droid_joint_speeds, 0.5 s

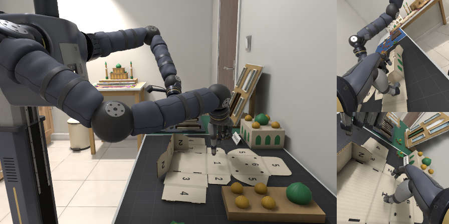R joints 57 14 -56 67 74 -68 -42, 597 9 54, 1 0 -100, 19 98 0, 69, tips 15 5 125, 24 90 126, 7 88 125, -10 40 65, -21 39 59. L joints 107 45 -144 112 21 18 53, 437 95 93, 5 -33 -94, -14 93 -34, 40, tips 15 -9 115, 15 -84 116, 6 -44 74, -10 -40 66, -21 -39 60. Torso joints 677. Base. Camera 532 -797 378, -12 96 -24, 99 11 -2

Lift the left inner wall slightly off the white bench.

[0.00, 0.00, 0.00, 0.00, 0.00, -0.01, 0.01, 0.24, 0.001, -0.009, -0.001, 0.000, 0.001, -0.002, 0.000, 0.008, 0.000, 0.000, 0.000, 0.005, 0.000, 0.000, 0.002, 0.01, 0.01, -0.01, 0.00, -0.01, 0.01, 0.00, 0.59, 0.000, 0.000, 0.000, 0.000, 0.000, 0.000, 0.000, 0.000, 0.000, 0.000, 0.000, 0.000, 0.000, 0.000, 0.000, 0.000, 0.000, 0.000, 0.000]
